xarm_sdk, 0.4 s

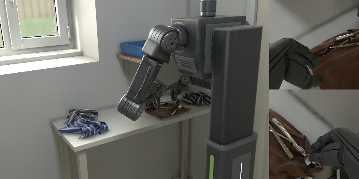R 456 -166 854, 5 -1 -100, 99 -14 5, 0, tips 12 44 103, 19 54 105, 5 56 105, -9 36 47, -18 35 42. L 413 0 865, 11 -33 -94, -99 2 -12, 20, tips 13 -23 104, 18 -56 105, 4 -56 105, -11 -56 102, -24 -58 92. Base. Camera -828 902 1420, 82 -50 -29, -53 -85 -3
right.set_servo_cartesian([455.5, -166.4, 854.5, 177.2, 0.0, 82.1])
right.set_gripper_position(0)
right.move_thumb(12.4, 44.3, 103.0)
right.move_index(19.5, 53.6, 105.3)
right.move_middle(5.5, 56.0, 104.6)
right.move_ring(-8.6, 35.8, 47.0)
right.move_little(-18.2, 34.8, 42.5)
left.set_servo_cartesian([413.4, -0.2, 864.8, -172.6, -18.9, -93.7])
left.set_gripper_position(211)
left.move_thumb(12.6, -23.2, 104.3)
left.move_index(17.7, -55.7, 105.2)
left.move_middle(3.5, -56.0, 105.1)
left.move_ring(-10.7, -56.4, 101.8)
left.move_little(-23.6, -58.5, 91.6)
base.move(0.0, 0.0, 0.0)

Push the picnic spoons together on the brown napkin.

right.set_servo_cartesian([455.6, -166.4, 854.6, 177.2, 0.0, 82.1])
right.move_thumb(13.3, 55.1, 98.1)
right.move_index(18.6, 47.7, 103.7)
right.move_middle(5.1, 51.5, 103.0)
right.move_ring(-8.7, 36.1, 46.9)
right.move_little(-17.9, 34.8, 42.4)
left.set_servo_cartesian([406.5, -9.4, 861.5, -173.4, -20.8, -91.5])
left.set_gripper_position(214)
left.move_thumb(12.5, -23.2, 104.2)
left.move_index(17.8, -55.6, 105.2)
left.move_middle(3.7, -55.8, 105.1)
left.move_ring(-10.7, -56.3, 101.8)
left.move_little(-23.6, -58.3, 91.5)
base.move(0.0, 0.1, 0.0)
